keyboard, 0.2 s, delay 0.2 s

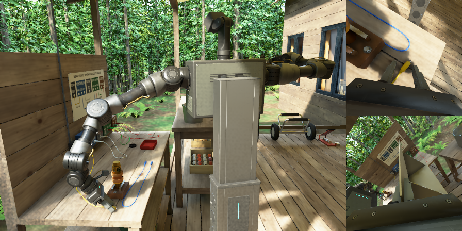R 505 106 1732, -94 29 16, 29 50 81, 3. L -297 635 988, 57 81 15, 26 0 -97, 43. Base. Camera 1471, -1 23 97, 100 3 0

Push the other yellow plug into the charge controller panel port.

R> x3 L> x42
